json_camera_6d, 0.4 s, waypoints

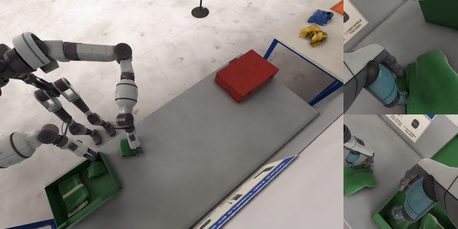R -497 230 998, 7 42 90, 82 49 -29, 45, tips 21 25 154, 30 91 155, 6 91 155. L -247 231 1180, 9 44 89, -41 -80 43, 42, tips 21 -27 153, 30 -90 155, 6 -89 155. Base. Camera 1988, -7 -42 -90
{"right": {"position": [-0.497, 0.230, 0.998], "rotation": [0.562, -0.766, 0.311, 0.824, 0.486, -0.293], "gripper": 0.045, "thumb": [0.021, 0.025, 0.154], "index": [0.030, 0.091, 0.155], "middle": [0.006, 0.091, 0.155]}, "left": {"position": [-0.247, 0.231, 1.180], "rotation": [-0.909, 0.404, -0.106, -0.408, -0.804, 0.434], "gripper": 0.042, "thumb": [0.021, -0.027, 0.153], "index": [0.030, -0.090, 0.155], "middle": [0.006, -0.089, 0.155]}, "base": [0.000, 0.000, 0.000]}

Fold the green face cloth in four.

{"right": {"position": [-0.496, 0.230, 0.998], "rotation": [0.562, -0.766, 0.311, 0.824, 0.486, -0.293], "gripper": 0.045, "thumb": [0.021, 0.025, 0.154], "index": [0.030, 0.091, 0.155], "middle": [0.006, 0.091, 0.155]}, "left": {"position": [-0.245, 0.234, 1.182], "rotation": [-0.908, 0.404, -0.105, -0.407, -0.801, 0.439], "gripper": 0.030, "thumb": [0.021, -0.032, 0.153], "index": [0.030, -0.081, 0.155], "middle": [0.006, -0.081, 0.155]}, "base": [0.000, 0.000, 0.000]}
